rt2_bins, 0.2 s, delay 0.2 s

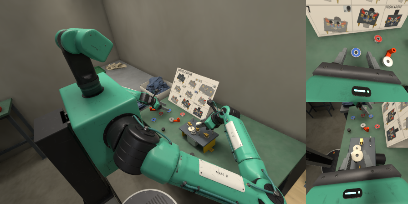R 517 -63 168, -16 74 -65, 98 21 0, 37. L 558 345 52, 69 -25 -68, -34 -94 0, 63. Base. Camera -4 -575 851, 37 74 -56, 82 -54 -18

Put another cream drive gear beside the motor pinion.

0 128 128 122 128 128 128 188 128 128 128 128 128 128 109 128 128 128
